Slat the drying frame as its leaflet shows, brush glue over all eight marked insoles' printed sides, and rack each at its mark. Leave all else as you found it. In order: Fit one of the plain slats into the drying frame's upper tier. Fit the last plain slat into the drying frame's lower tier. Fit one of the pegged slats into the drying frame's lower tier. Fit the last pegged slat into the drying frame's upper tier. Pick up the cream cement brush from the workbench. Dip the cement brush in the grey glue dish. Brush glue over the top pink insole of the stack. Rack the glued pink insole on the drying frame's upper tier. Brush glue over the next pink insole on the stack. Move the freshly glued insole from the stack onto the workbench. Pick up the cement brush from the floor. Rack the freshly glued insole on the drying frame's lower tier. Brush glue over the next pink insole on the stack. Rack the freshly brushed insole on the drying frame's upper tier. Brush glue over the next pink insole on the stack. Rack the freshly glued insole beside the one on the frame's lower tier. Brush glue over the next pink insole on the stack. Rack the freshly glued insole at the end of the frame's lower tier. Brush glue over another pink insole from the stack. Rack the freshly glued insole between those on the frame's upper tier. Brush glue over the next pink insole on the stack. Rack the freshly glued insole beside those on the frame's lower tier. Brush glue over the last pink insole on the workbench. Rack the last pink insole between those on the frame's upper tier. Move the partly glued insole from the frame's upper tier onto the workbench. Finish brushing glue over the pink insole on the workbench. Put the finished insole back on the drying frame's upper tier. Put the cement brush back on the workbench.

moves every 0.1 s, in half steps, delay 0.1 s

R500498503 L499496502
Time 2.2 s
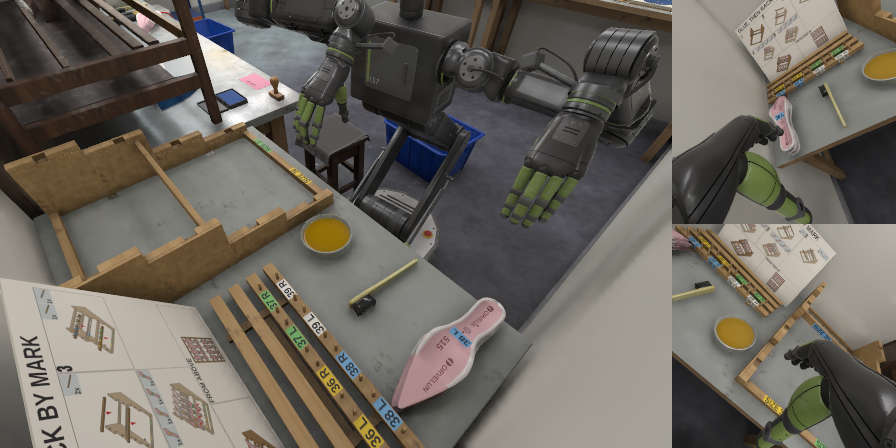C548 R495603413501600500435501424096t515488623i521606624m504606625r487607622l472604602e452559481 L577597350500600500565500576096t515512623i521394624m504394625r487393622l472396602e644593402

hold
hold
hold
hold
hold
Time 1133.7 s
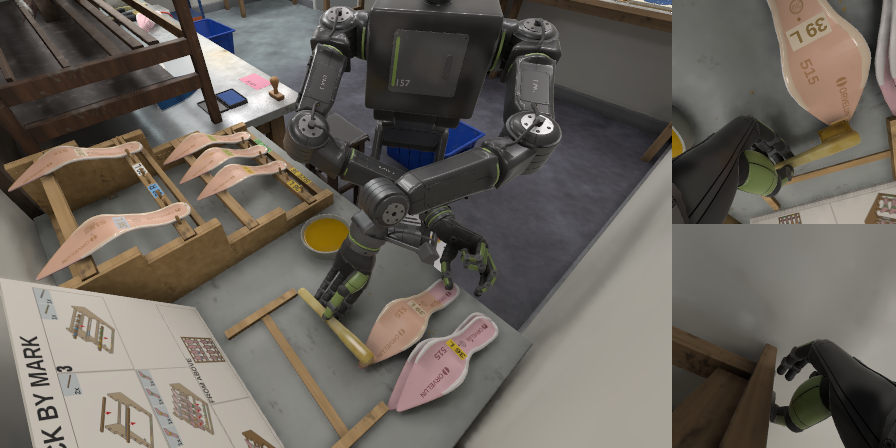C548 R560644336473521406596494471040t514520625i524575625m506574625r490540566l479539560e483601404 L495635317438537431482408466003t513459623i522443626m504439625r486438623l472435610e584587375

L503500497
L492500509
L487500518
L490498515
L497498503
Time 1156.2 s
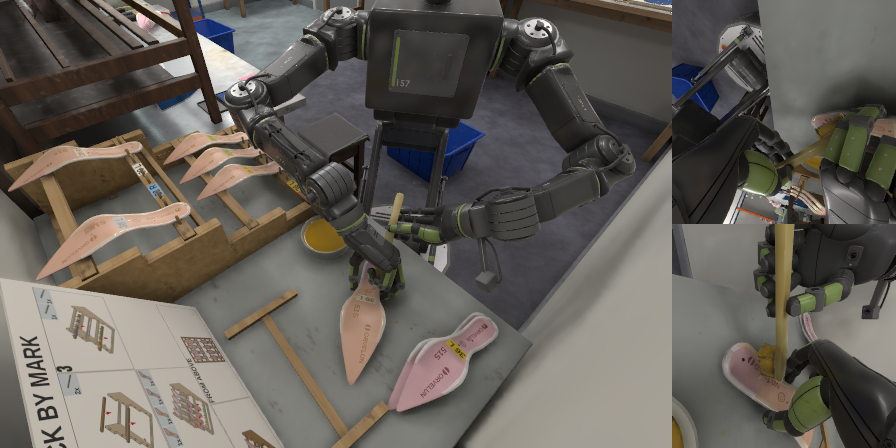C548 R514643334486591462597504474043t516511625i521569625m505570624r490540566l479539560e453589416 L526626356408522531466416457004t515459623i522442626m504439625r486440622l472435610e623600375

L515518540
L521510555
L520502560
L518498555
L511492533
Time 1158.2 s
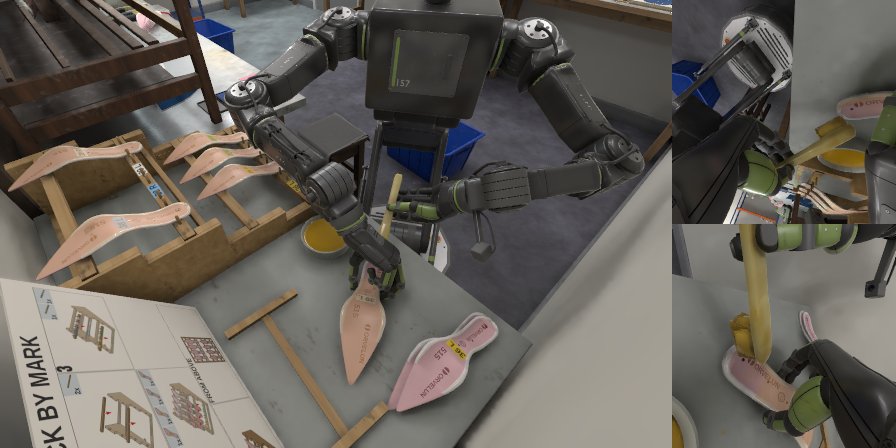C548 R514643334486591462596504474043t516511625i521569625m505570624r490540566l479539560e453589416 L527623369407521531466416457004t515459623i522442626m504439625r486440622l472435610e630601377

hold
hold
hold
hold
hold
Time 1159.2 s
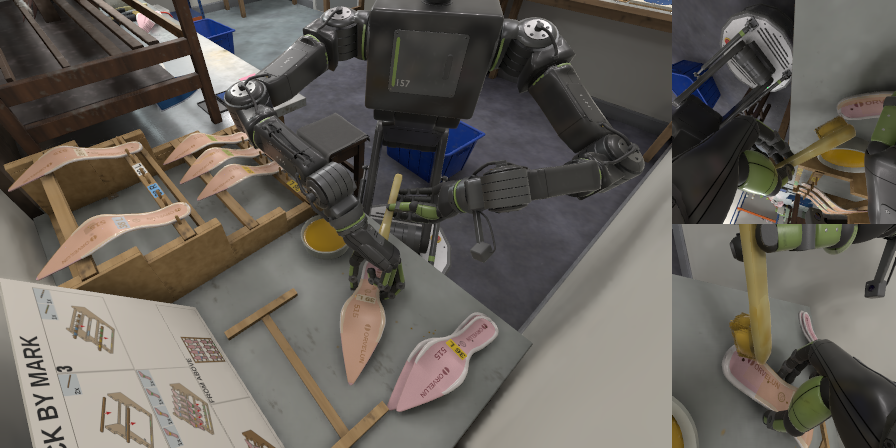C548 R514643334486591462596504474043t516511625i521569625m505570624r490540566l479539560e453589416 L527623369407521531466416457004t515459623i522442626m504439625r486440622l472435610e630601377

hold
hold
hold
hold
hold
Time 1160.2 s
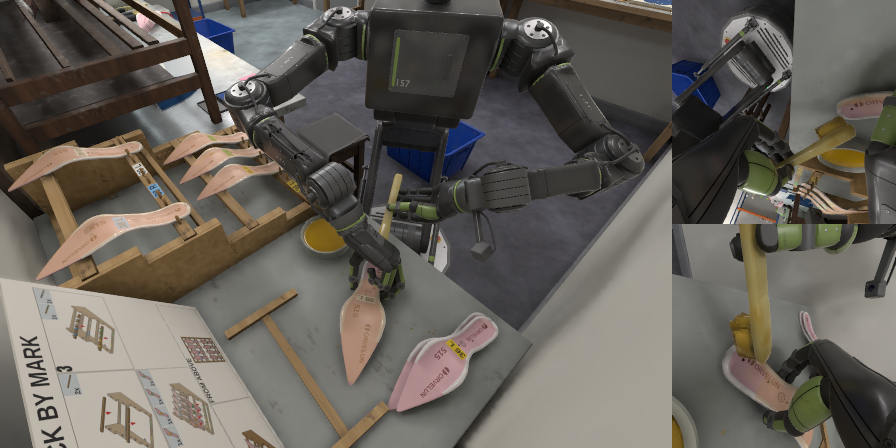C548 R514643334486591462596504474043t516511625i521569625m505570624r490540566l479539560e453589416 L527623369407521531466416457004t515459623i522442626m504439625r486440622l472435610e630601377

L491500489
L480502474502498501500
L470504461503498503500
L468504451502498504500
L477502456
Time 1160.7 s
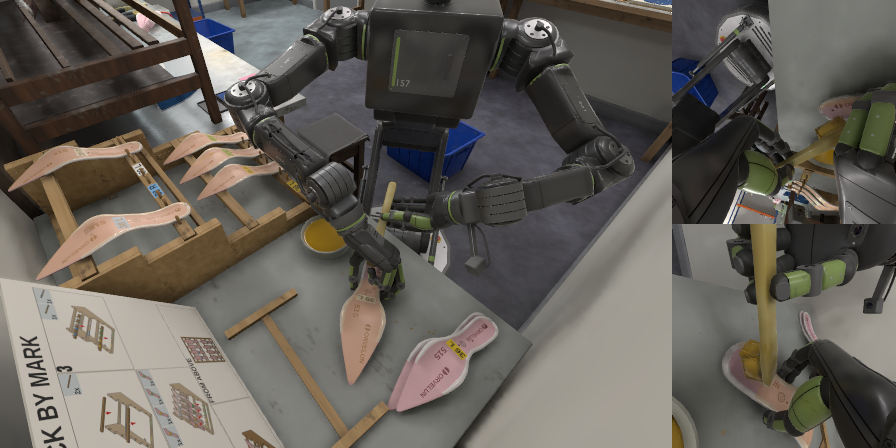C548 R514643334486591462596504474043t516511625i521569625m505570624r490540566l479539560e453589416 L521624361407519531468416456004t515459623i522442626m504439625r486440622l472435610e622601375

L488504471
L498514496
L505522518
L514520542
L519512557
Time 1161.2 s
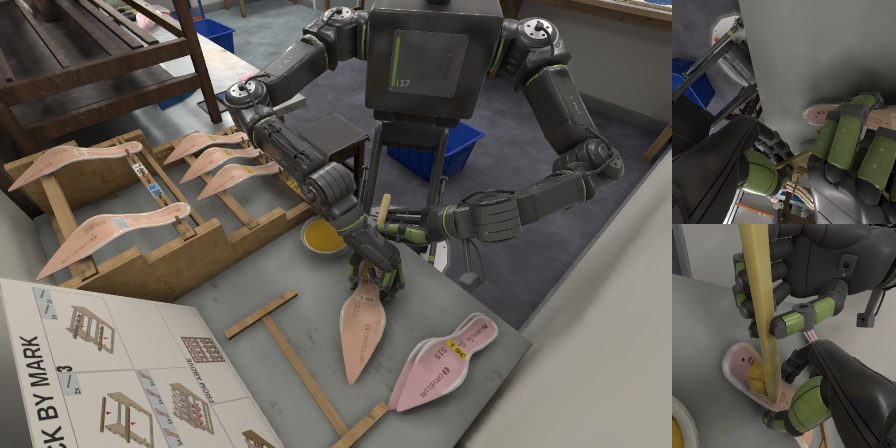C548 R514643334486591462597504474043t516511625i521569625m505570624r490540566l479539560e453589416 L521628361407519530469416456003t514459623i522443626m504439625r486438623l472435610e623603376

L521504561501500498500
L518498553
L505496518
L493494481
L486488458
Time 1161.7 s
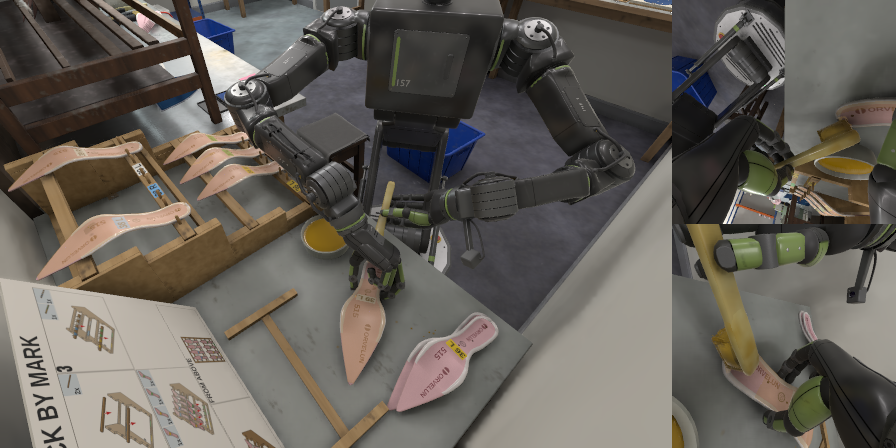C548 R514643334486591462596504474043t516511625i521569625m505570624r490540566l479539560e453589416 L524628368407519530468416456003t514459623i522443626m504439625r486438623l472435610e628605378

L484484451
L482480450
L486484456
L493500481
L504518514
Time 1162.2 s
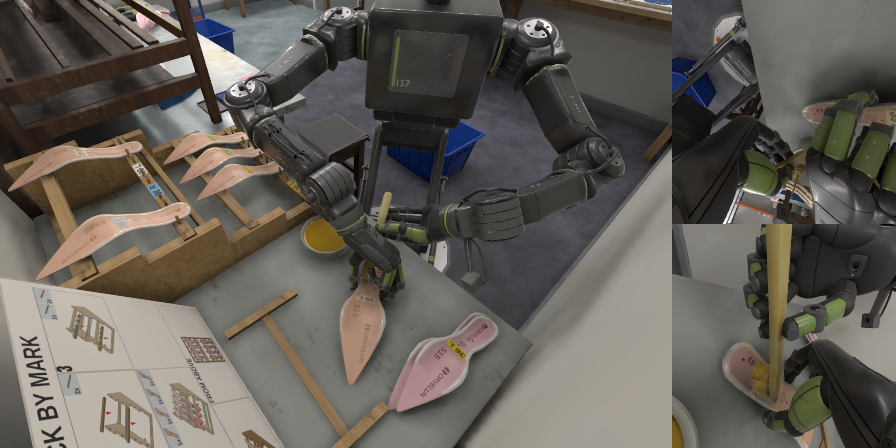C548 R514643334486591462596504474043t516511625i521569625m505570624r490540566l479539560e453589416 L520626357407519531468416455004t515459623i522442626m504439625r486440622l472435610e619601375

L514520542
L519512557e543510511
L518504561
L518498553
L507496519
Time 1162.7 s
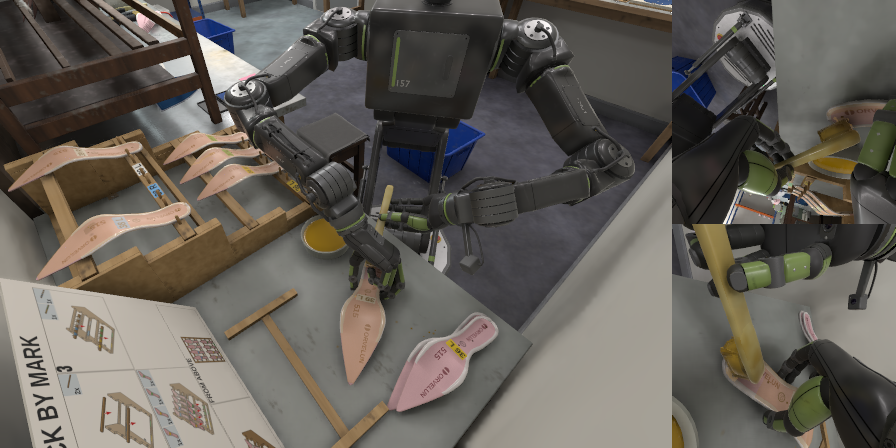C548 R514643334486591462596504474043t516511625i521569625m505570624r490540566l479539560e453589416 L524629370407519530469416456003t514459623i522443626m504438625r486438623l472435610e629604378

L493494481
L486488458
L484484451
L482480450
L486484456
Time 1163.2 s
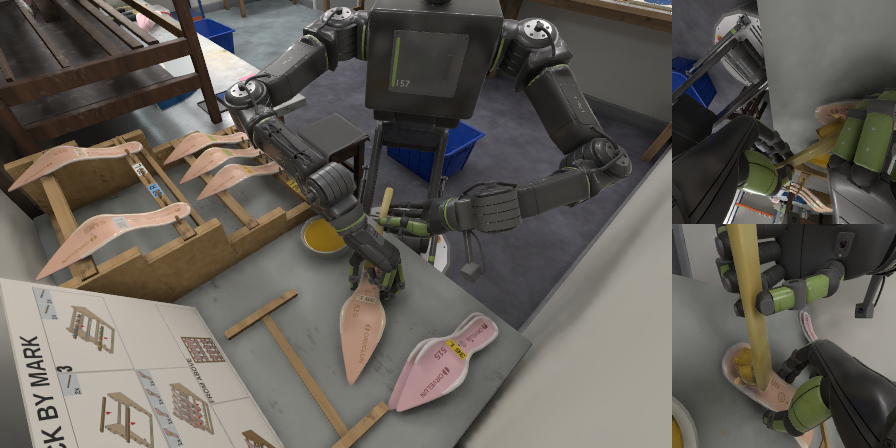C548 R514643334486591462596504474043t516511625i521569625m505570624r490540566l479539560e453589416 L521626360407520530468416455003t515459623i522442626m504439625r486440622l472435610e622601375

L495500482
L502516510
L505516515
L503506505
hold
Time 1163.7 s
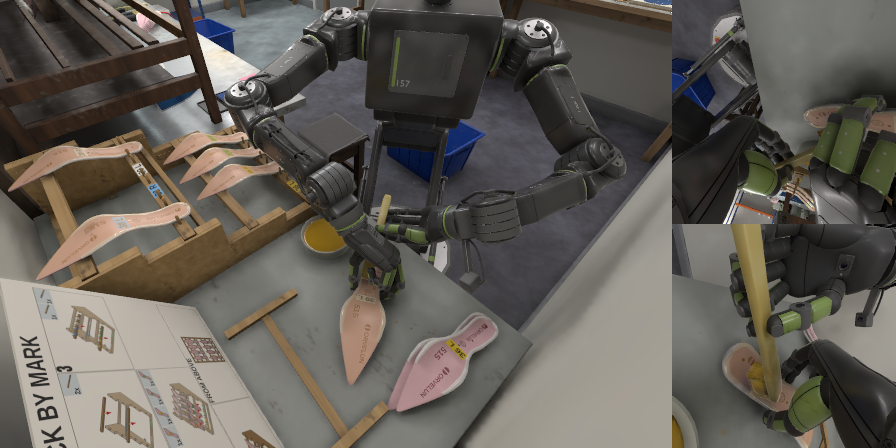C548 R514643334486591462596504474043t516511625i521569625m505570624r490540566l479539560e453589416 L521628359407519530468416456003t514459623i522443626m504439625r486438623l472435610e621602375

hold
hold
L509504529
L516506554
L520502562
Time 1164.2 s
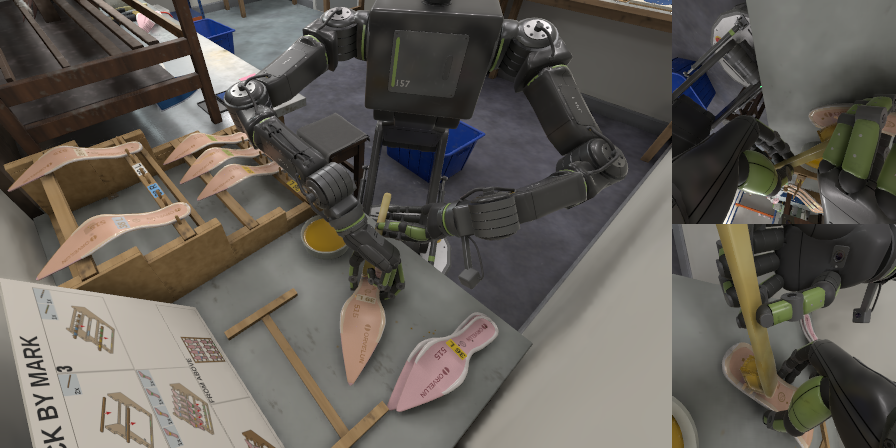C548 R514643334486591462596504474043t516511625i521569625m505570624r490540566l479539560e453589416 L522629364407519530468416456003t514459623i522443626m504438625r486438623l472435610e625603377

L518498553
L507496519
L493494481
L486488458
L484482451
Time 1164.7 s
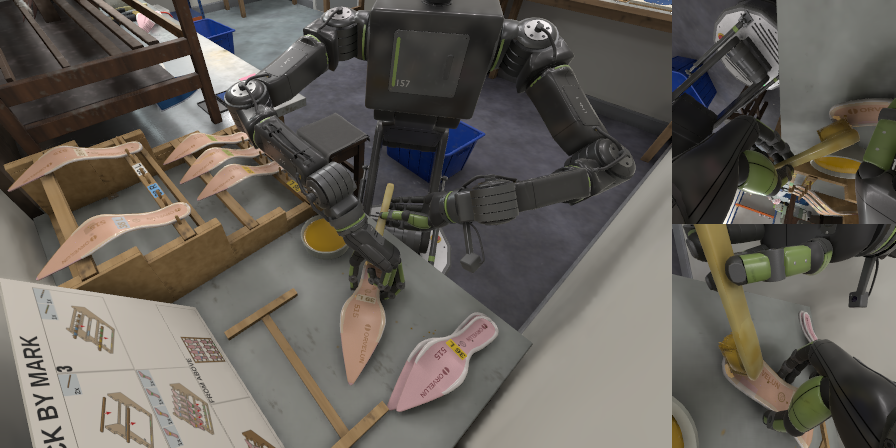C548 R514643334486591462596504474043t516511625i521569625m505570624r490540566l479539560e453589416 L523628366407519530468416455003t514459623i522443626m504438625r486439623l472435610e626603377

L482480450
L486484456
L495500482
L504518514
L514520542
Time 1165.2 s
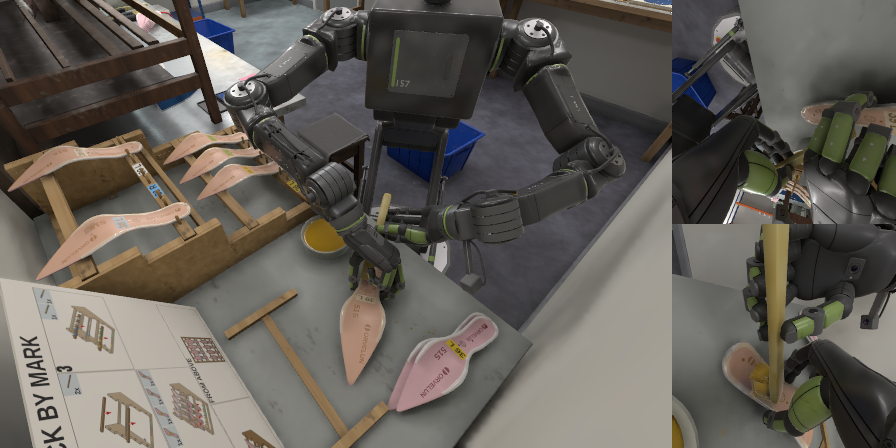C548 R514643334486591462596504474043t516511625i521569625m505570624r490540566l479539560e453589416 L520627358407520530468416456003t514459623i522443626m504439625r486439623l472435610e620602375

L519512557
L520504562
L516500554
L505496518
L493494481
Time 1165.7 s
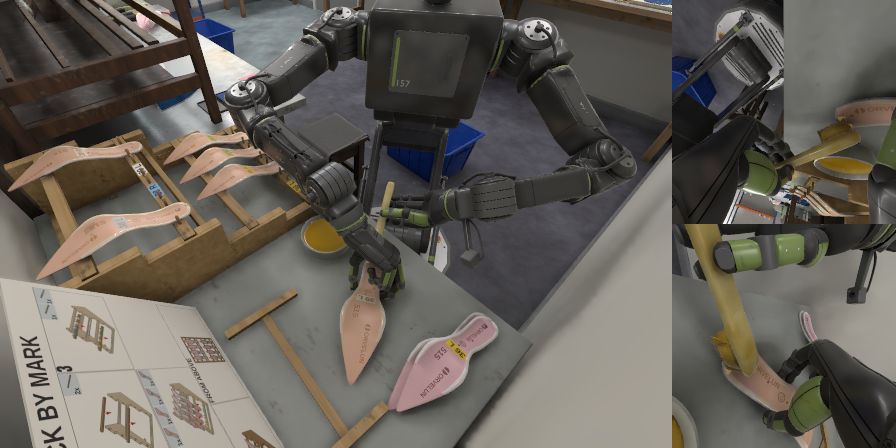C548 R514643334486591462596504474043t516511625i521569625m505570624r490540566l479539560e453589416 L524628370407519530469416456003t514459623i522443626m504438625r486438623l472435610e629605378

L486488458
L484484451
L484480449
L486484456
L495500482
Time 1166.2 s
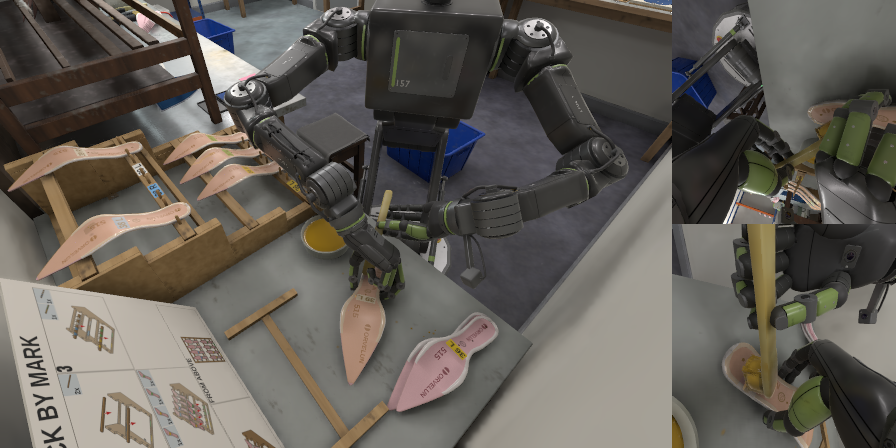C548 R514643334486591462596504474043t516511625i521569625m505570624r490540566l479539560e453589416 L520625357407520530468416455004t515459623i522442626m504439625r486440622l472435610e620601375

L504518514
L513520540
L519512557
L520502562
L518498555
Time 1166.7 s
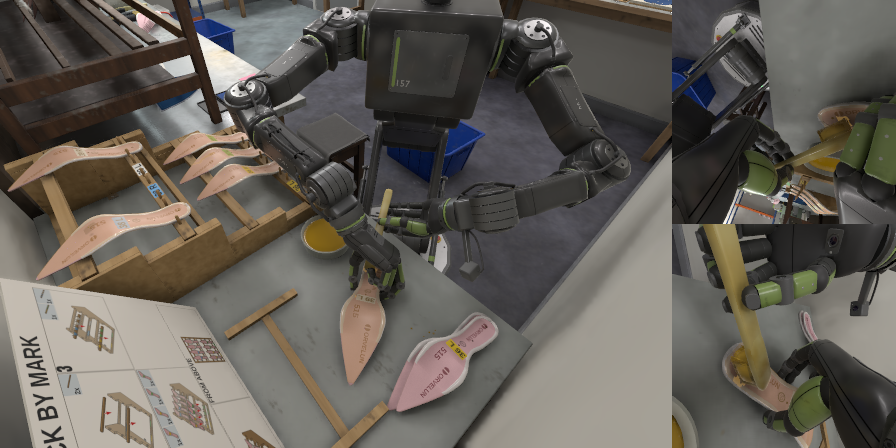C548 R514643334486591462596504474043t516511625i521569625m505570624r490540566l479539560e453589416 L523629368407519530469416456003t514459623i522443626m504438625r486438623l472435610e627604378

L511492533
L505488510
L511476491
L519466482
L515474486
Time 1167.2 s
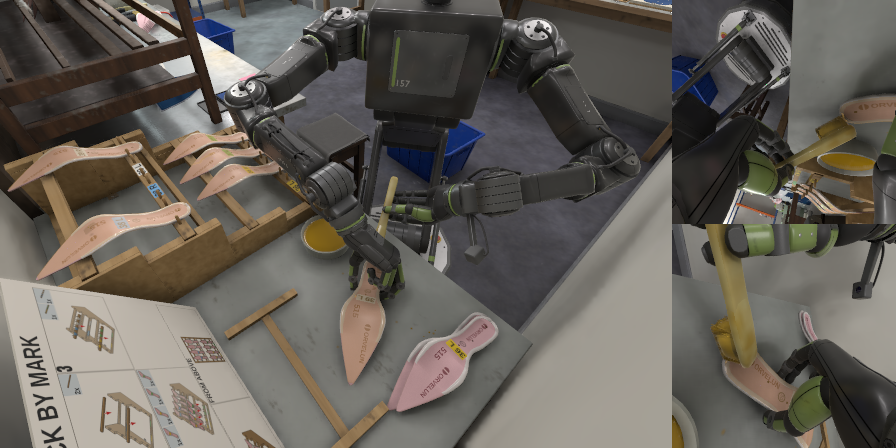C548 R514643334486591462596504474043t516511625i521569625m505570624r490540566l479539560e453589416 L527624369407519530468416455004t515459623i522442626m504439625r486440622l472435610e631603378

L505490497
hold
hold
hold
hold
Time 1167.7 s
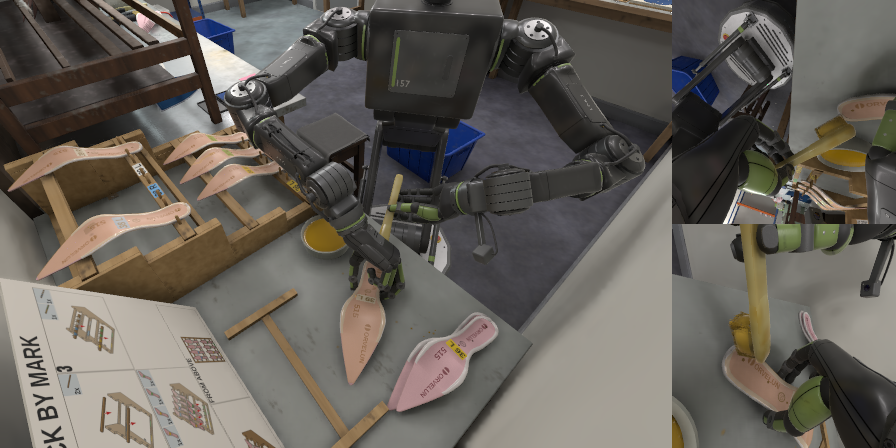C548 R514643334486591462596504474043t516511625i521569625m505570624r490540566l479539560e453589416 L527623369407519530468416455003t515459623i522442626m504439625r486440622l472435610e631602378

L499498504
hold
hold
hold
hold
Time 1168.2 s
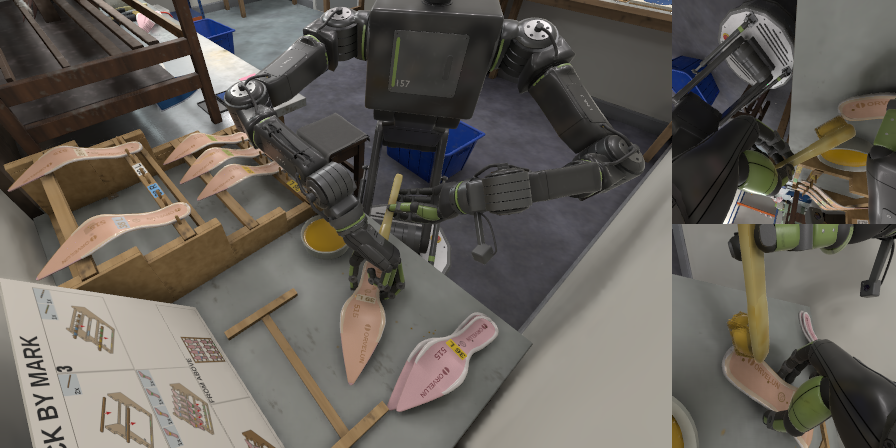C548 R514643334486591462596504474043t516511625i521569625m505570624r490540566l479539560e453589416 L527623369407519530468416455003t515459623i522442626m504439625r486440622l472435610e631602378

hold
hold
hold
hold
hold
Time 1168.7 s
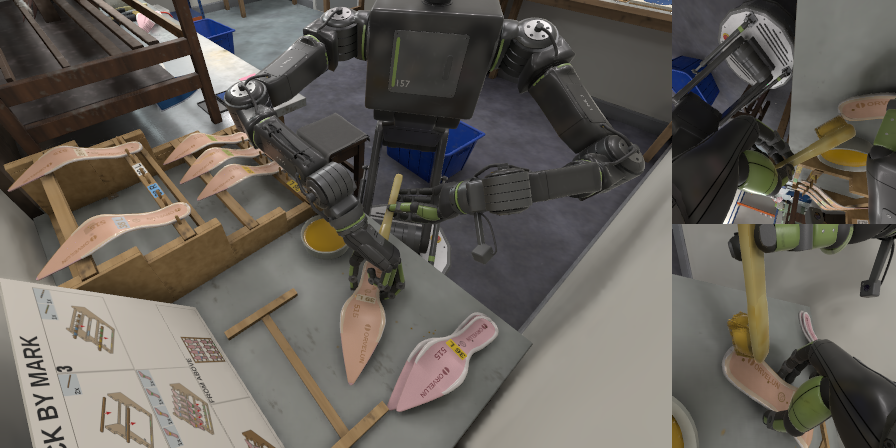C548 R514643334486591462596504474043t516511625i521569625m505570624r490540566l479539560e453589416 L527623369407519530468416455003t515459623i522442626m504439625r486440622l472435610e631602378

hold
hold
L500492518
L502486537500500503500
L509478542
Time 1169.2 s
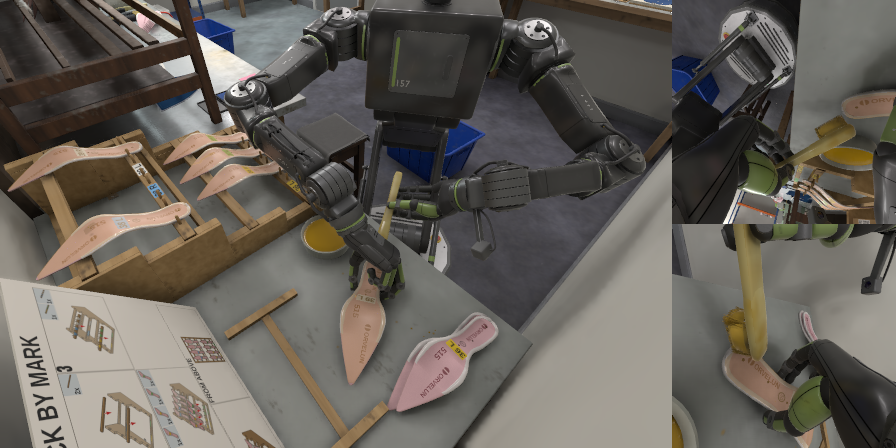C548 R514643334486591462596504474043t516511625i521569625m505570624r490540566l479539560e453589416 L527622373406518530469416455003t515459623i522442626m504439625r486440622l472435610e633602378

R499496502 L510472538
R497482500 L488478529494502498500
R491462498 L459488520490506494500
R475434492 L429490520484508491500
R460414489500502500500 L411490523478510489500
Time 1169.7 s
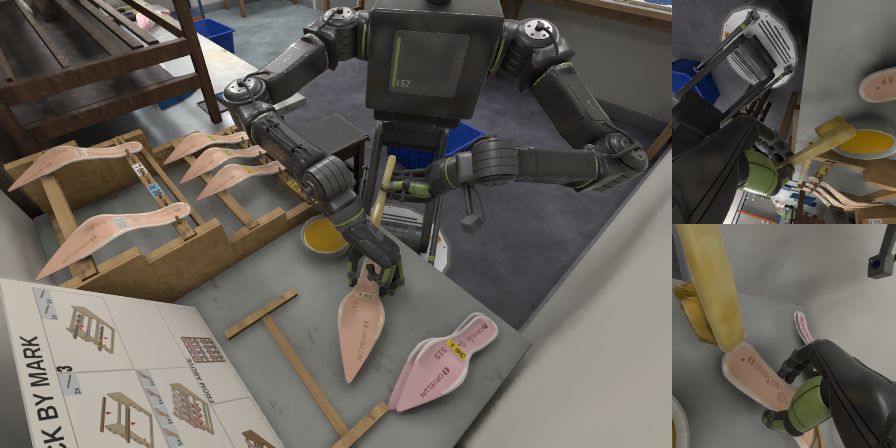C548 R512635333486591462596504474044t517511625i521569625m505569624r490540566l479539560e452586417 L520618380408524532465414463003t515459623i522442626m504439625r486440622l472435610e626599375

R442412497500510500500e477454514 L404494528475510486500
R428420509500518500500e466454526 L411502526476508487500
R419430520502524501500 L439526518485506492500
R414436523502528501500 L471548509493502496500
R414440523502530501500 L493552505
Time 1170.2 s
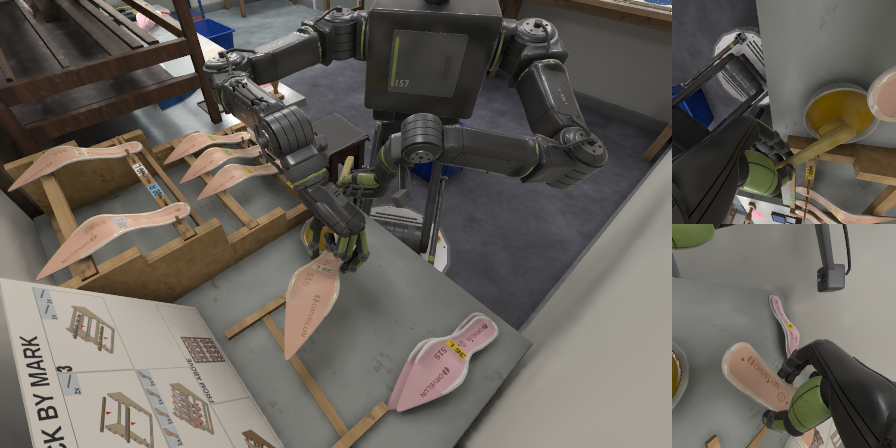C548 R491615335479591465590504457044t517511625i521569625m505569624r490540566l479539560e443575425 L500623385413538533454413480003t515459623i522442626m504439625r486440622l472435610e605595372

R416440523500530500500 L502544501
R415440524500530500500e472466542 L504524501
R411440523500530503500e476468540 L504502501
R411440523500530503500e481474534 L502474501
R411444526502528501500 L502454501
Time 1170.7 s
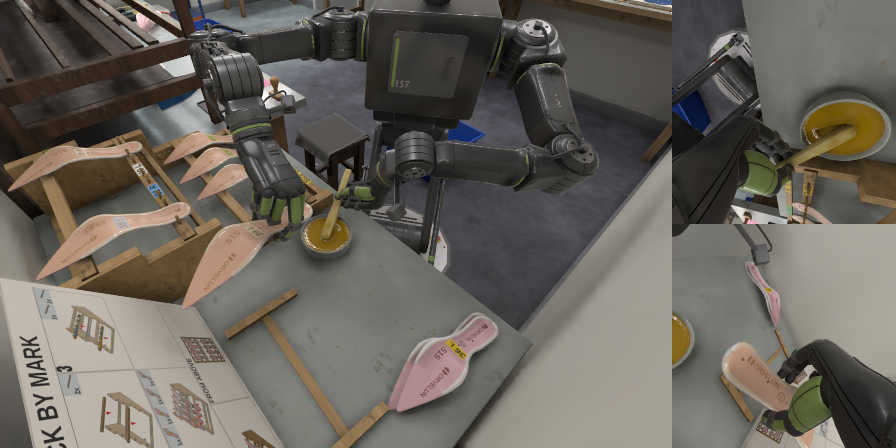C548 R466599341469591473574505433043t517511625i521569625m505569624r490540566l479539560e435568436 L500627385413538532455413480003t515459623i522442626m504439625r486440622l472435610e605597373

R410454530502524501500 L503450503
R406462538499518502500 L503454500
R404476546497512503500 L502470501
R407490552
R407498554499500502500e479506564
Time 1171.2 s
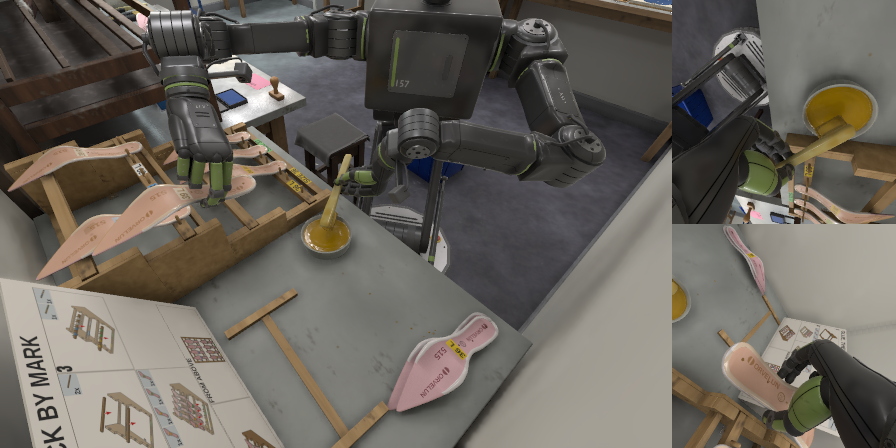C548 R439591352465591477564505423043t517511625i521569625m505569624r490540566l479539560e429567450 L500619385413538532455413480003t515459623i522442626m504439625r486440622l472435610e604593372

R408504557497498500500
R408504557496498502500
R408506557
R408506557499498502500
R408506557497498503500
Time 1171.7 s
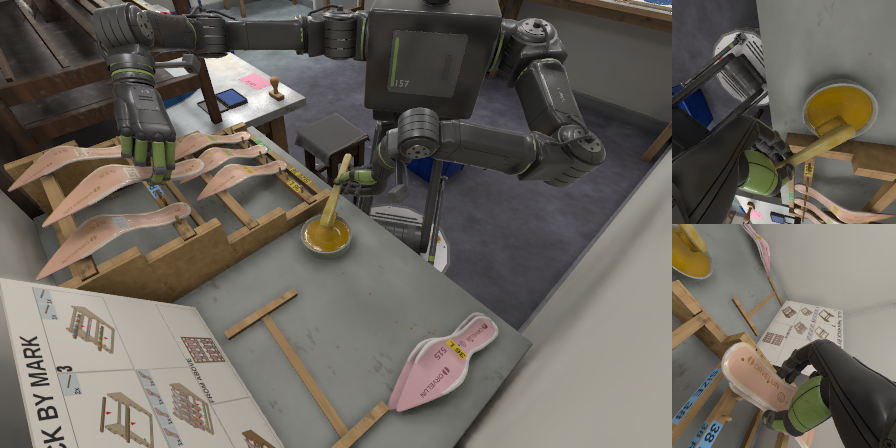C548 R413593367465590474565503424043t517511625i521569625m505569624r490540566l479539560e425570466 L500619385413538532455413480003t515459623i522442626m504439625r486440622l472435610e604593372

R408506557497498503500
R409508559499498502500
R412512558499498502500
R417520558
R435518547e501500508
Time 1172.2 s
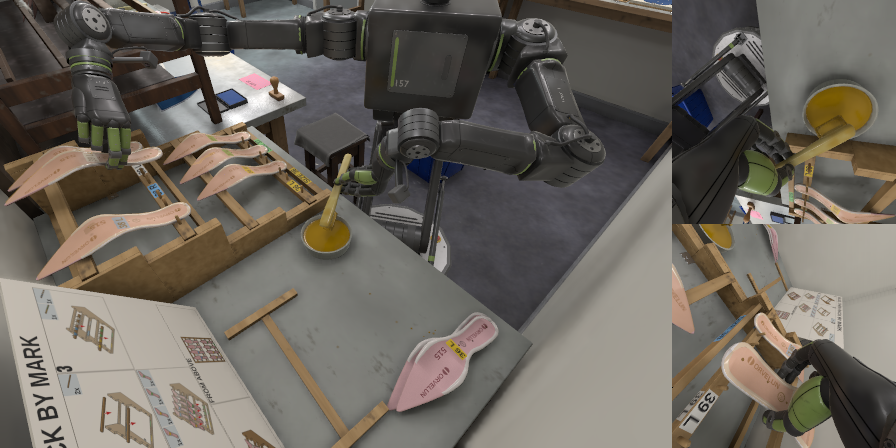C548 R388597383465589472567503426043t517511625i521569625m505569624r490540566l479539560e424572473 L500619385413538532455413480003t515459623i522442626m504439625r486440622l472435610e604593372

R457514534e502494507
R480504520e499500502
R496498507e500502497
Re501502498
hold
